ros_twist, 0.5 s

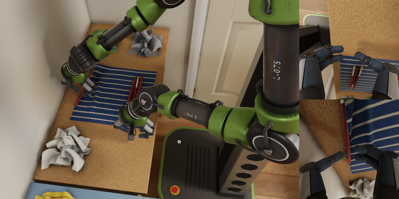R 559 -40 787, 0 -1 -100, -99 17 0, 22, tips 0 -20 129, 12 19 131, -12 19 130. L 310 132 816, -1 0 -100, 100 0 -1, 24, tips 0 21 129, 12 -20 131, -12 -20 131. Base. Camera 173 586 1697, 10 -56 -82, -99 -14 -3

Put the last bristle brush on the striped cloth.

right_twist: {linear: {x: 0.003, y: 0.003, z: -0.028}, angular: {x: 0.00, y: 0.00, z: 0.00}}
right_gripper: {position: 0.022}
right_thumb: {thumb_x: 0.000, thumb_y: 0.000, thumb_z: 0.000}
right_index: {index_x: 0.000, index_y: 0.000, index_z: 0.000}
right_middle: {middle_x: 0.000, middle_y: 0.000, middle_z: 0.000}
left_twist: {linear: {x: 0.000, y: 0.000, z: 0.000}, angular: {x: 0.00, y: 0.00, z: 0.00}}
left_gripper: {position: 0.024}
left_thumb: {thumb_x: 0.000, thumb_y: 0.000, thumb_z: 0.000}
left_index: {index_x: 0.000, index_y: 0.000, index_z: 0.000}
left_middle: {middle_x: 0.000, middle_y: 0.000, middle_z: 0.000}
cmd_vel: {linear: {x: 0.000, y: 0.000}, angular: {z: 0.000}}
